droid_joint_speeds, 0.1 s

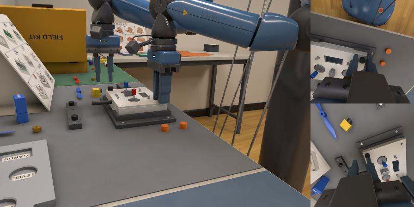R joints -15 13 93 0 -106 108, 498 -104 89, 0 0 -100, -100 6 0, 25. L joints -33 -3 107 0 -104 -139, 360 35 60, 0 0 -100, -14 99 0, 25. Torso joints 765. Base. Camera 543 634 238, -26 -92 -30, -96 26 3

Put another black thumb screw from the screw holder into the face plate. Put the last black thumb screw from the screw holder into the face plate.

[0.00, 0.14, -0.27, 0.00, 0.13, -1.90, 0.74, 0.00, 0.02, 0.12, 0.00, -0.13, 0.00, 0.74, 0.001, 0.000, 0.000, 0.00]
